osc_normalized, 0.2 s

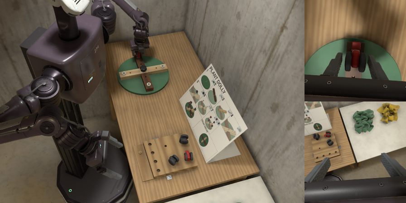R 390 -312 445, 60 24 -76, 40 -91 3, 110. L 90 559 85, -15 20 -97, 79 61 0, 55. Base. Camera 650 -731 1393, -21 58 -79, 93 37 3

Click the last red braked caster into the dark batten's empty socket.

[0.000, 0.000, 0.000, 0.000, 0.000, 0.000, -1.00, 0.000, 0.005, 0.123, -0.013, -0.002, -0.001, 0.01, 0.000, 0.000, 0.000]
